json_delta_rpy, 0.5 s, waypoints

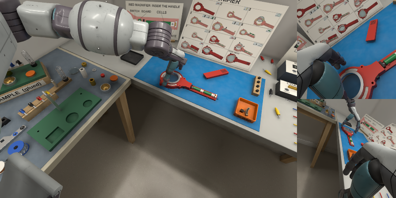R 541 -378 68, 1 19 -98, 39 90 18, 38, tips 21 29 153, 30 87 155, 6 87 154. L 695 156 42, 0 0 -100, -99 14 0, 119, tips 21 12 152, 30 -128 154, 6 -128 155. Base. Camera 208 34 500, 53 27 -80, 46 -89 0

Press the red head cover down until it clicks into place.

{"right": {"position": {"x": -0.2, "y": 0.1, "z": 0.2}, "thumb": {"thumb_x": 0.5, "thumb_y": 0.5, "thumb_z": 0.3}, "index": {"index_x": 0.0, "index_y": 0.5, "index_z": 0.0}, "middle": {"middle_x": 0.0, "middle_y": 0.2, "middle_z": 0.0}}, "left": {"position": {"x": 0.1, "y": 0.1, "z": -0.2}, "grip": 0.80, "thumb": {"thumb_x": 0.4, "thumb_y": -14.6, "thumb_z": 0.8}, "index": {"index_x": -0.1, "index_y": 14.3, "index_z": 1.0}, "middle": {"middle_x": 0.0, "middle_y": 11.5, "middle_z": 0.0}}}
